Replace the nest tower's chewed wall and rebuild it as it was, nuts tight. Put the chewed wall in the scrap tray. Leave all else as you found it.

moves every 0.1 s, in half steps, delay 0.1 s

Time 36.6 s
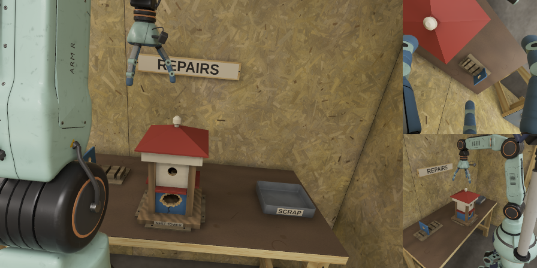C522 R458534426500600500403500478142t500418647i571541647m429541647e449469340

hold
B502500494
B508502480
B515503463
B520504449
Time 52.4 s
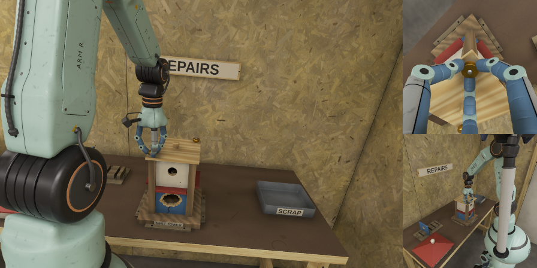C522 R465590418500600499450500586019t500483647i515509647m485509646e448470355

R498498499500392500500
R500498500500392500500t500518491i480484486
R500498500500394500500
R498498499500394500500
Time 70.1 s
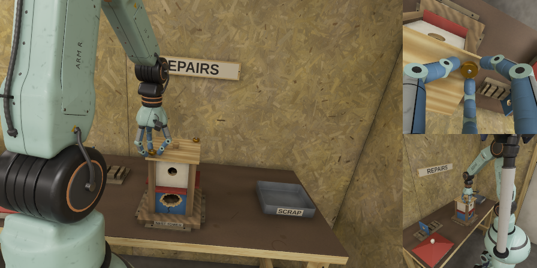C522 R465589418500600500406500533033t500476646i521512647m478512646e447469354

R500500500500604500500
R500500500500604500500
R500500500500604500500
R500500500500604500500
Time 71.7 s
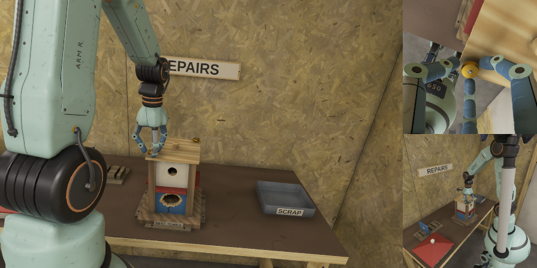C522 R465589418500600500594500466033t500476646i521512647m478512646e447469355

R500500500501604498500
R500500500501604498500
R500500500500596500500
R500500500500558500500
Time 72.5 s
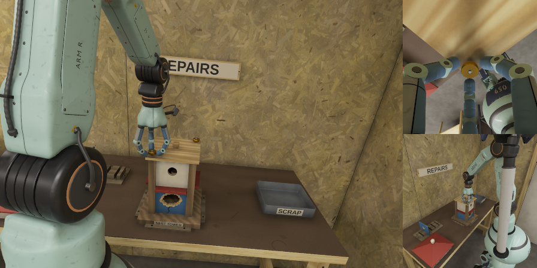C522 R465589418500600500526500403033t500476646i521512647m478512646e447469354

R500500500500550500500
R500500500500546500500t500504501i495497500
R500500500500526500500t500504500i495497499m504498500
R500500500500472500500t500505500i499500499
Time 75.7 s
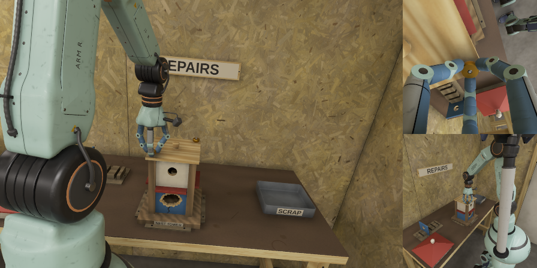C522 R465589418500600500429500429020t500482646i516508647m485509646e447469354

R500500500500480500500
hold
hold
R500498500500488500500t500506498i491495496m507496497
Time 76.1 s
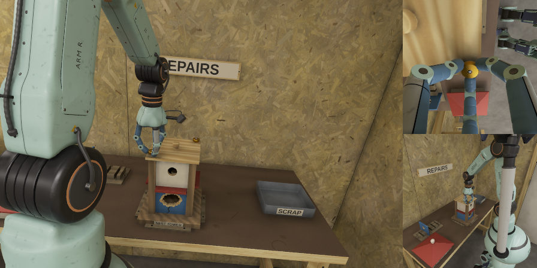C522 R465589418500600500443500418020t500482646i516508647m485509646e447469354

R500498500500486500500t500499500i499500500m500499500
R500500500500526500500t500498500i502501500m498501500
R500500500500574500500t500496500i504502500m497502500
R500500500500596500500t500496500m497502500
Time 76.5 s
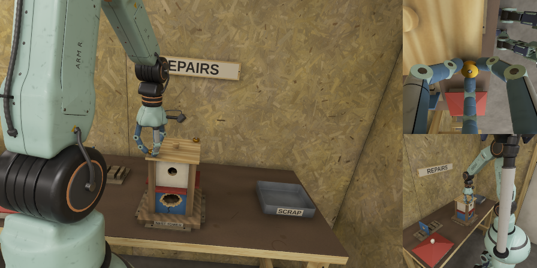C522 R465589418500600500434500425024t500480647i518509647m483510646e447469354

R500500500500598500500i503502500m497502500
R500500500500598500500i502502500
R500500500500600500500
R500500500500600500500m499500500
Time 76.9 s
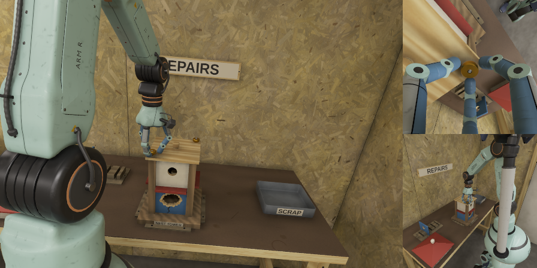C522 R465589418500600500400500500032t500476647i521512647m480512646e447469354

R500500500500598500500
R500500500500600500500t500499500
R500500500500600500500
R500500500500598500500
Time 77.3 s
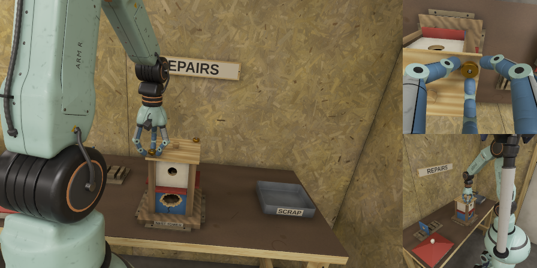C522 R465589418500600499421500561033t500476647i521512647m479512646e447469354

R500500500500600500500
R500500500500600500500
R500500500500600500500
R500500500500598500500
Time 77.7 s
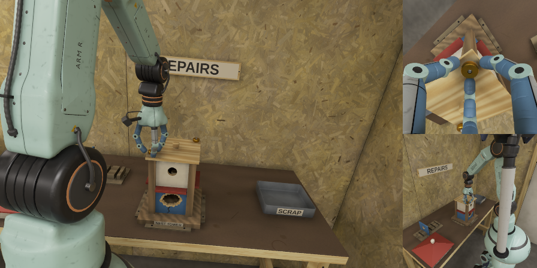C522 R465589418500600499485501599033t500475647i521512647m479512646e447469354

R500500500500598500500
R500500500500598500500
R500500500500592500500
R500500500500558500500
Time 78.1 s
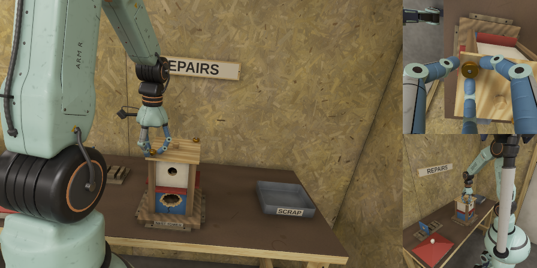C522 R465589418500600499556501583033t500475647i521512647m479512646e447469355

R500500500500520500500
hold
hold
R500502500501526498500t500506500i494497500m504498501
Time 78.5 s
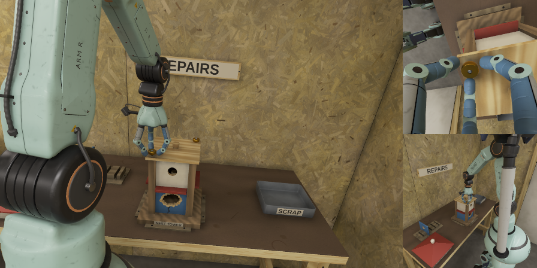C522 R465589418499600499569501572033t500475647i521512647m479512646e447469355

R500502500501552498500
R500502500500548500500t500506500i494497499m504498500
R500500500500526500500t500506499i494497499m506497499
R500500500500472500500t500501499i497499499m502499499
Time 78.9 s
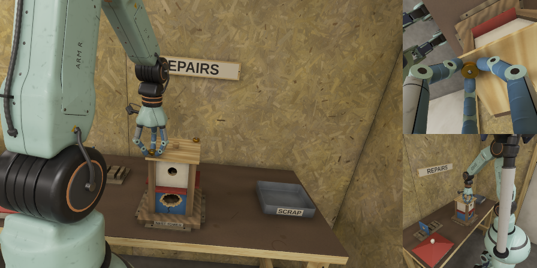C522 R465589418500600499587500549023t500481647i517509647m482510647e447469355

R501500498500420500500t500506497i491496496m508495496
R501500498500398500500t500510495i487492493m513493493
R500500500499396502500t500511495i485491492m515492493
R500500500499394502500t500512495i484490491m515492492
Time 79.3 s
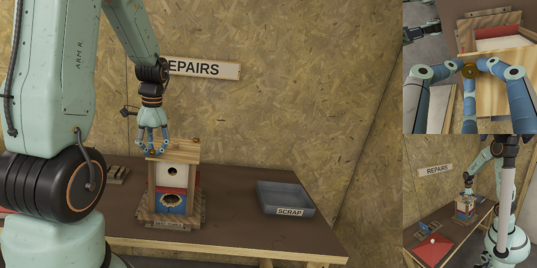C522 R465589418500600500537501593021t500482646i516509647m484509647e447469355

R502500501500396500500t500513494i483489490m517491491
R500498500501394498500
R500498500500394500500
R500500500500394500500
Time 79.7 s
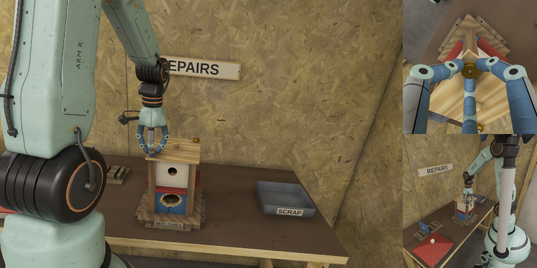C522 R465589418500600500469500595020t500482646i516509647m484509646e447469355

R500500500500396500500
R500498500498396499500
R500498500498396499500
R500498500500396500500
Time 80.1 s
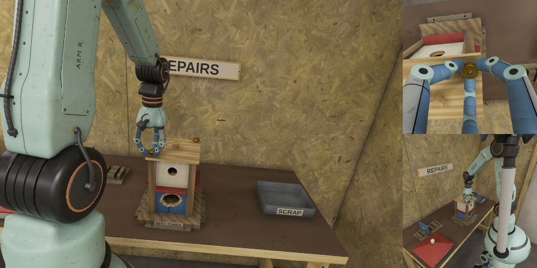C522 R465589418500600499410501544020t500482646i516509647m484509646e447469355

R500498500500396500500
R500498500500396500500
R500500500500400500500
R500500500500418500500
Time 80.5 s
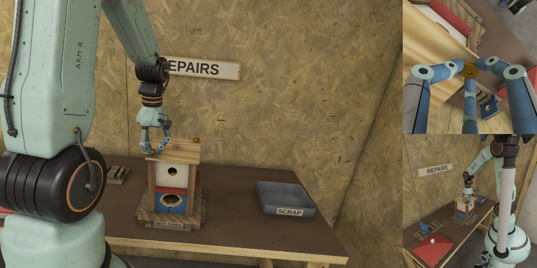C522 R465589418500600500406500467020t500482646i516508647m485510646e447469354

R500500500500442500500
R500498500500468500500
R500494500
Rt500509496i487494493m510493494
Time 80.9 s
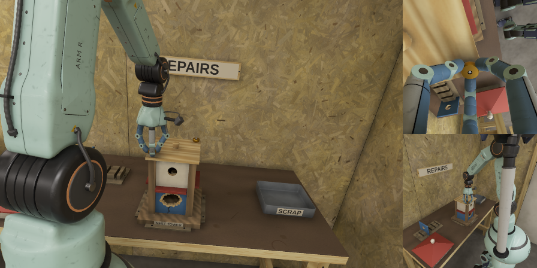C522 R465589418500600500424500434020t500482646i516508647m485510646e447469354

Rm510493495
hold
hold
R500480500
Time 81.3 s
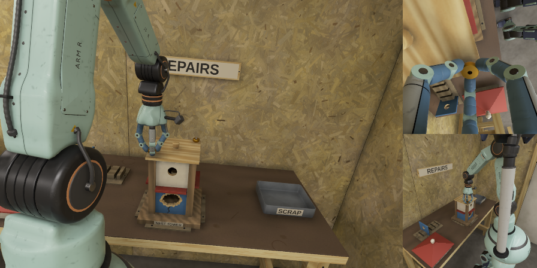C522 R465588418500600500424500435020t500482646i516509647m484509647e447469354

R505460498500502500500
R531456496500510500500
R564460497500522500500
R595464499500544500500
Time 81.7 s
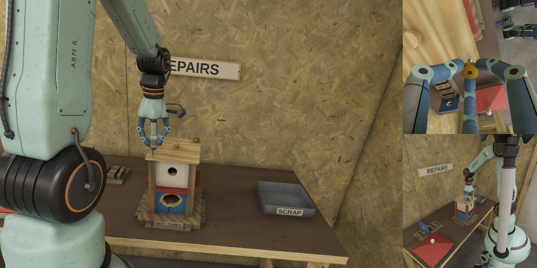C522 R470580417500600500421500439020t500482646i516509647m484509647e447468350

R614470498500564500500i487492493m512493494
R621482497500574500500t500511495i485491492m514492493
R623494496501574498500t500512495i484491491m516491492
R625510497499574497500t500513494i483491490m516491491
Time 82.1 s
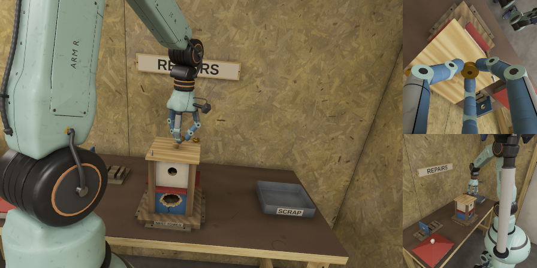C522 R494575417499600500402499483020t500482646i516509647m484509647e453470355

R619528496499574497500
R612550497499574497500
R602568498501574498500
R586588499501574498500
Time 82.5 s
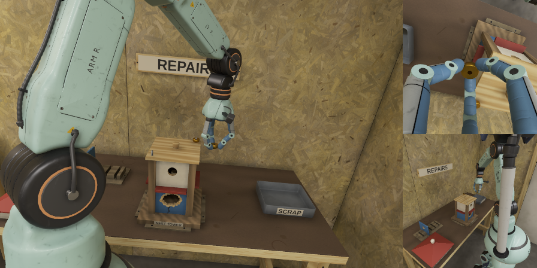C522 R519583417500600500407500537020t500482646i516508646m484509646e468477365

R572602499501576498500
R555612499501574498500
R541618499501574498500
R530620499501574498500
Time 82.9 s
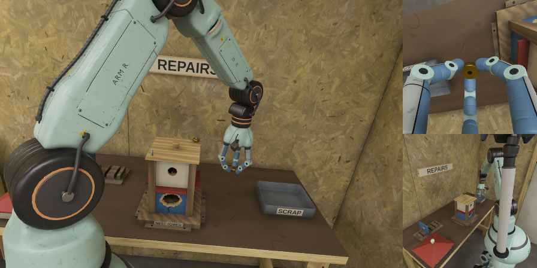C522 R534605416500600500442500581020t500482646i516508646m484509646e484488375

R522626500501574498500
R515624501501572498500
R511624501500572500500
R506610501500556500500
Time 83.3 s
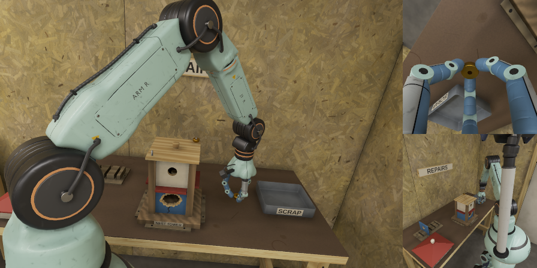C522 R539632416500600500494500600020t500482646i516508646m484509646e496505384

R502592501501538498500
R498564499501520498500
R500540500
R500526500t500511495i485492492m513491493
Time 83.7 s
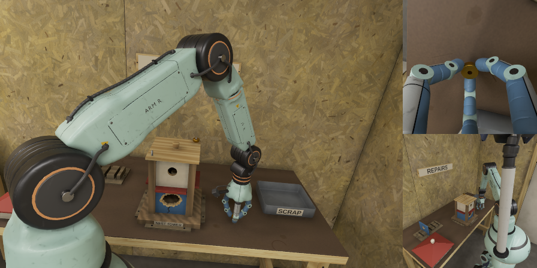C522 R539650416500600499519501598020t500482646i516508646m484509646e501515389

R497520501t500509496i488494494m510493495
R497512501
R500504500
Rt500511495i486493493m513493493
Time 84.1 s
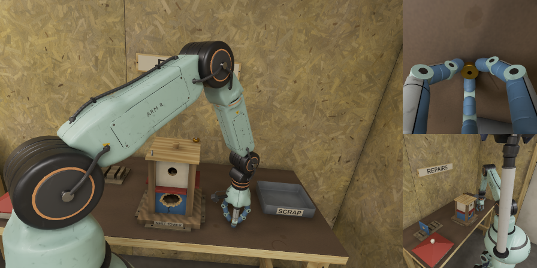C522 R539653416500600500519500598020t500482646i516508646m484509646e501517389

Rt500512494i485492492m514492492
Rt500510496i488493494m511493494
Rt500503499i496498499m504497499
Rt500499500i501501500m499500500
Rt500497500i503502500m497501500
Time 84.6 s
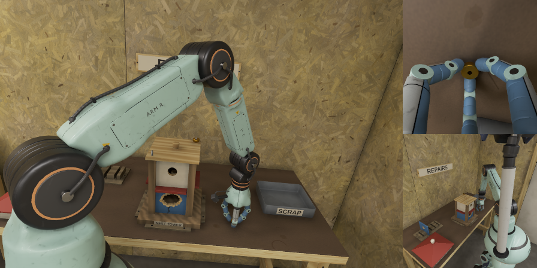C522 R539653416500600500519500598022t500481647i517509647m484509647e501517389

Rt500495500i504503500m495502500
Rt500489500i509506500m491505500
Rt500488500i510507500m490506500
Rt500489500i510506500m491506500
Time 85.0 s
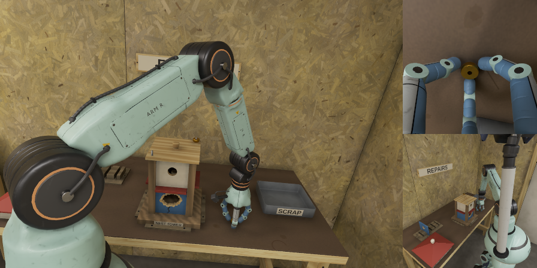C522 R539653416500600500519500598038t500472646i523513646m477513646e501517389

Ri507505501m493504501
Rt500498501i503502501m497502501
Rt500504499i495497499m505497499
Rt500511497i488493496m513493496
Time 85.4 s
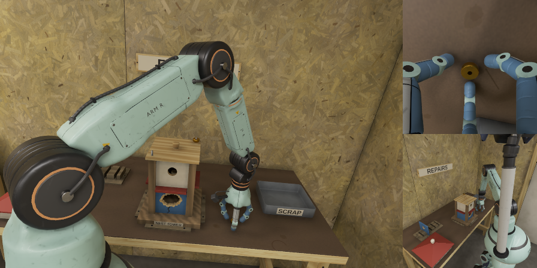C522 R539653416500600500519500598043t500469646i525515645m475514646e501517389

R500500500t500514496i484490494m517490493
R500480500t500511497i487492495m514492495
R498454499500502500500t500494503i508505504m491505504
R498424499500518500500t500491504i512508506m487508506
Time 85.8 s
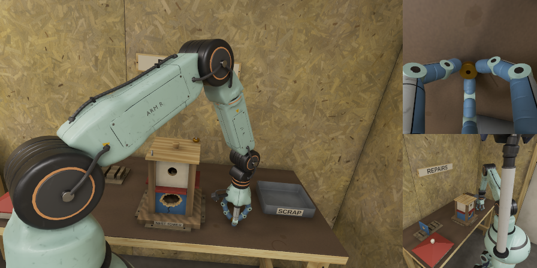C522 R539649416500600500519500598024t500477644i517509643m484509643e500513388

R499400502500538500500t500491504i513508505m487508505
R495388504500554500500t500497501i504503501m496503501
R492384507500566500500t500501499i500500499m500500499
R487382511500570500500i498499499m502499499
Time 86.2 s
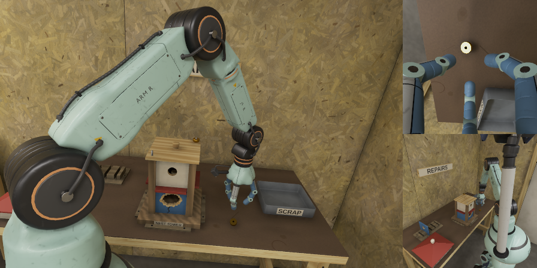C522 R538625417501600500555499583045t500470647i526516647m474515647e491498381

R481386515501570503500t500501500
R476388521501570503500i499499500
R467392528500572500500
R458398539500572500500
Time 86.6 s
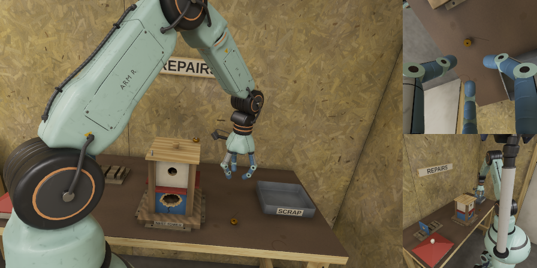C522 R533600422501600500590499543042t500471647i525515647m475515647e480486375

R447406547499572502500
R438424556499570502500
R429440564502570501500
R419460571502572501500
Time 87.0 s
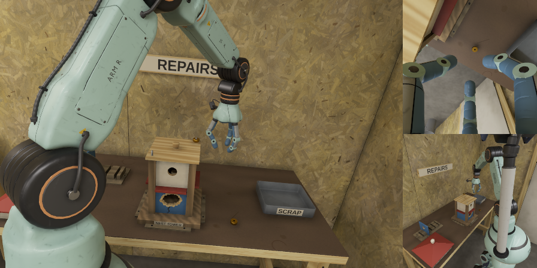C522 R519582434501600500600499491042t500471647i525514647m475515647e470481373

R414480575502570501500
R423504571501562503500
R433524560501550503500
R458536537500530500500
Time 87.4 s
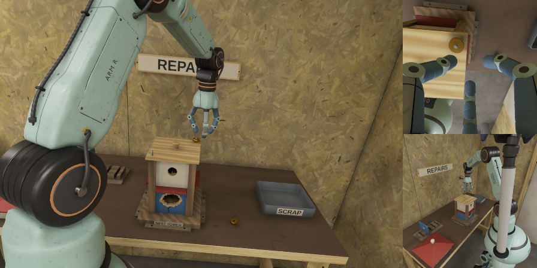C522 R501583450501600500583499445042t500471647i525514647m475515647e464483379

R484538514
R496536503502502501500
R502528501
R503518499
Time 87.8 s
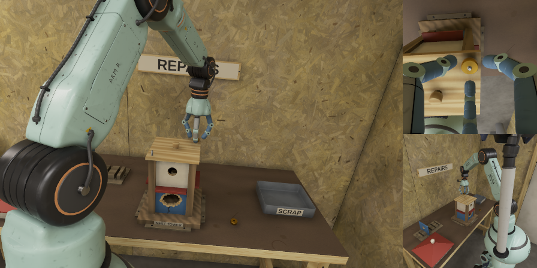C522 R500589451500600500582500443042t500471647i525514647m475515647e465486382

hold
hold
R500500500
Rt500506500i496498500m504497500
R499498502500496500500
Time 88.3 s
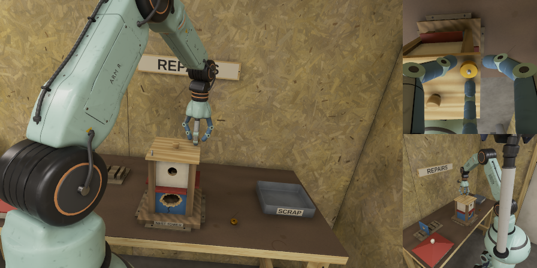C522 R500590451500600500582500443037t500474647i523514647m476514647e465486383

R497498501500492500500t500506500i496497500m504497500
R497498501500492500500t500506500i496497500m505497500
R499498502500492500500t500506500i496497500m505498500
R499498502500490500500t500506500i495498500m505498500
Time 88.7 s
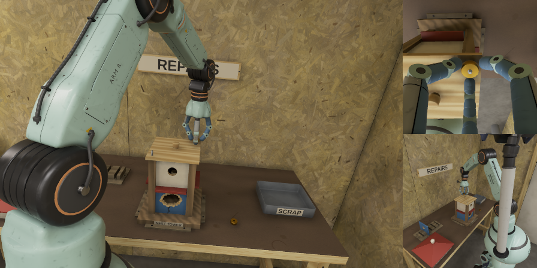C522 R500590451500600500585500448026t500480647i519511647m481511647e465486383

R500500500500488500500t500501500i495498500m505497500
R500500500500480500500t500500499i498499500m502498500
R500500500500464500500t500509496i492495496m508495496
R500500500500436500500t500516493i485491491m516492491
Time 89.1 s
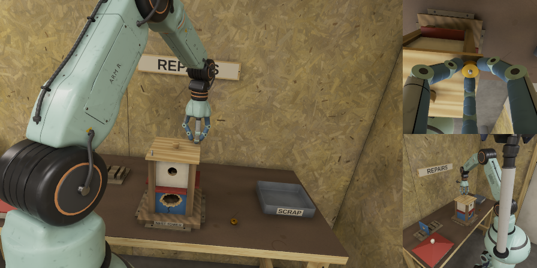C522 R499590451500600500593500464022t500482647i517510647m483509647e465486383

R500500500498410499500t500520490i479487486m522489486
R500500500498400499500t500518491i481486487
R502498501499398502500
R502498501499398502500i482486488m522490487
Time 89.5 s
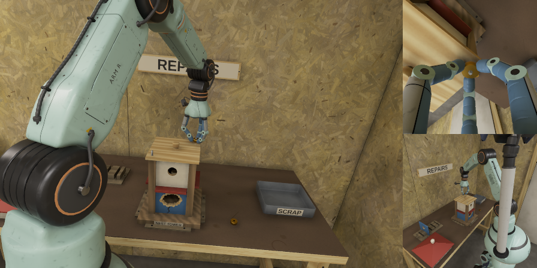C522 R499590451500600500594500535019t500483646i515510646m484508646e465486383

R500498500500396500500
R500498500500396500500
R501498503500398500500
R499498502500396500500
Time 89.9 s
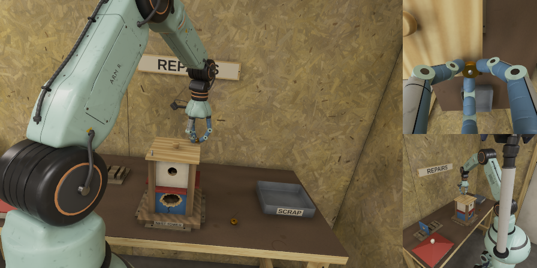C522 R500590451500600500541501591019t500483646i515510646m484508646e465486383

R499498502500398500500
R499498502500396500500
R499498502500396500500
R499498502500398500500i482485488m522491487
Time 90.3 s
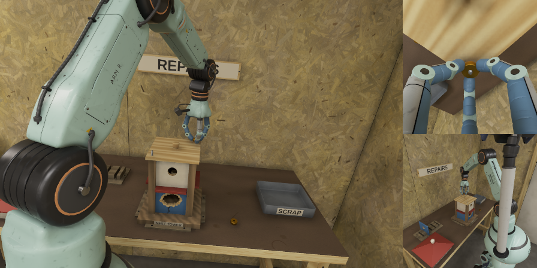C522 R500590451500600500456500590019t500483646i515510646m484508646e465486383

R499498502500396500500
R497498501500396500500
R497498501500396500500
R497498501500396500500
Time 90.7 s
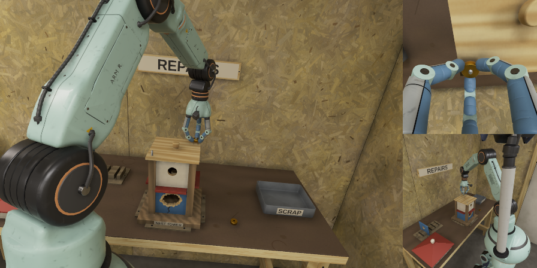C522 R500590451500600500409500541019t500483646i516509646m485509646e465486383

R497498501500398500500
R498498499500396500500
R498498499500396500500
R498498499500398500500
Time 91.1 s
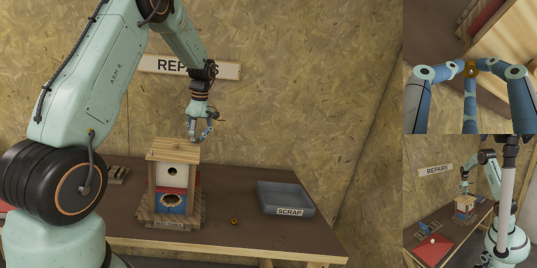C522 R500590451500600500406500465019t500483646i516509646m485509646e465486383

R498498499500404500500
R498498499500440500500
hold
hold
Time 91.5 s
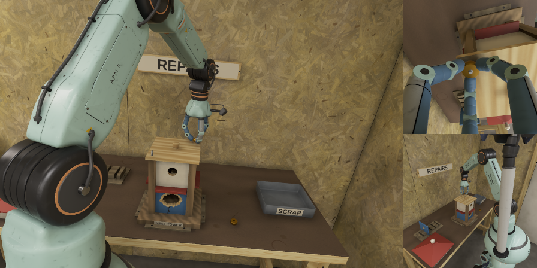C522 R500590451500600500432500427019t500483646i517508646m485509646e465486383

hold
R499498497500488500500t500509496i490493495m511494495
R499498497500486500500t500501500i499500500m501500500
R499498497500528500500t500498500i502501500m498501500
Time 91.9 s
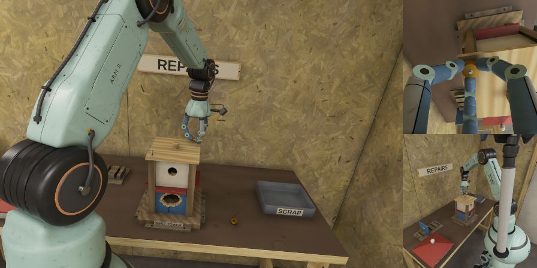C522 R500590451500600500436500423021t500482647i517509646m484509646e465486383

R500500500500576500500t500496500i504502500m497503500
R500500500500598500500t500494499i504503499m496503499
R500500500500604500500t500495499i504503500m495502500
R500500500500604500500i501502500m497501500
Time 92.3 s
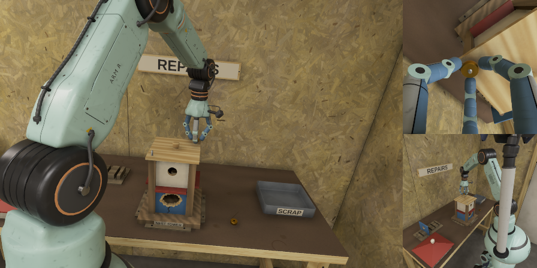C522 R500589451500600500402500479032t500476646i521511646m480512646e465486383

R500500500500604500500t500499500
R500500500500604500500
R500500500500602500500
R500500500500602500500
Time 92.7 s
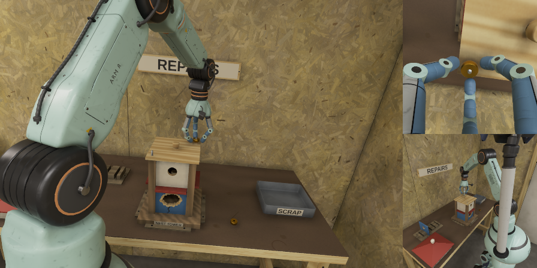C522 R499589451500600499417501555033t500475646i521512646m479512646e465486383

R500500500503602499500
R500500500503604499500
R500500500500602500500
R500500500499604502500
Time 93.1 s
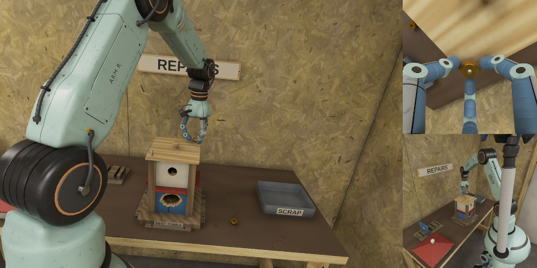C522 R500589451501600500480500598033t500475646i521512646m479512646e465486383

R500500500500604500500
R500500500500604500500
R500500500502602501500
R500500500503604499500
